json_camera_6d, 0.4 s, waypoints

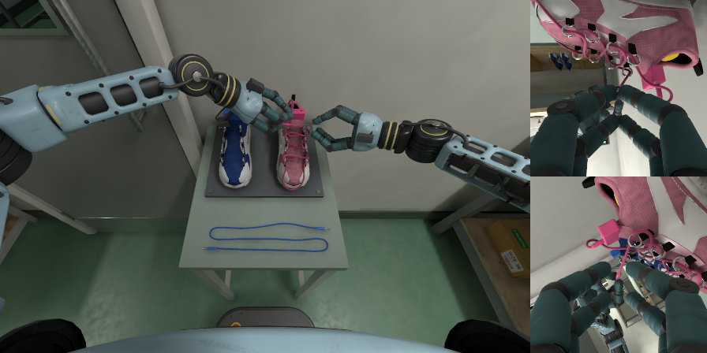R 132 -121 541, -88 -23 41, -2 89 46, 14, tips 19 -15 131, 19 15 131, -19 16 131, -19 -15 131. L 40 -139 527, 78 18 61, -14 -88 45, 0, tips 19 7 131, 19 -9 131, -19 -6 132, -19 6 132. Base. Head 0 55. Camera 1371, 0 -56 -83
{"right": {"position": [0.132, -0.121, 0.541], "rotation": [0.470, -0.397, 0.789, -0.017, 0.889, 0.457], "gripper": 0.014, "thumb": [0.019, -0.015, 0.131], "index": [0.019, 0.015, 0.131], "middle": [-0.019, 0.016, 0.131], "ring": [-0.019, -0.015, 0.131]}, "left": {"position": [0.040, -0.139, 0.527], "rotation": [-0.615, 0.434, 0.659, -0.145, -0.883, 0.447], "gripper": 0.000, "thumb": [0.019, 0.007, 0.131], "index": [0.019, -0.009, 0.131], "middle": [-0.019, -0.006, 0.132], "ring": [-0.019, 0.006, 0.132]}, "base": [0.000, 0.000, 0.000], "head": [0.001, 0.959]}

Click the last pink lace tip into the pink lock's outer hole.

{"right": {"position": [0.108, -0.114, 0.523], "rotation": [0.261, -0.548, 0.795, -0.121, 0.798, 0.590], "gripper": 0.014, "thumb": [0.019, -0.015, 0.131], "index": [0.019, 0.015, 0.131], "middle": [-0.019, 0.015, 0.131], "ring": [-0.019, -0.016, 0.131]}, "left": {"position": [0.060, -0.147, 0.522], "rotation": [-0.472, 0.584, 0.661, -0.043, -0.764, 0.644], "gripper": 0.000, "thumb": [0.019, 0.003, 0.129], "index": [0.019, -0.002, 0.129], "middle": [-0.019, 0.000, 0.129], "ring": [-0.019, 0.000, 0.129]}, "base": [0.000, 0.000, 0.000], "head": [0.001, 0.959]}
